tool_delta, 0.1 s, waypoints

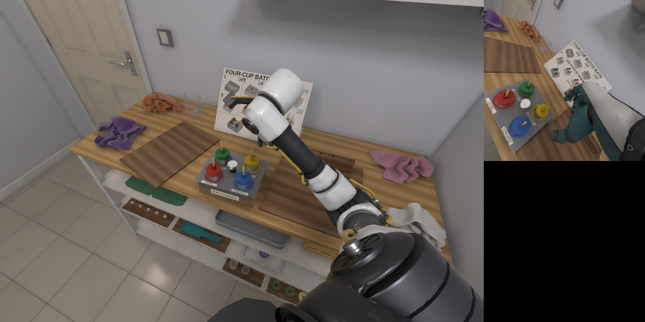R 47 406 530, -2 100 6, -12 -6 99, 47, tips 15 4 124, 15 89 126, 6 44 74, -10 40 66, -22 39 59. Base. Head -37 45. Camera 695, 0 70 71, 100 0 0

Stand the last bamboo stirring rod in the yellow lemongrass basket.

done
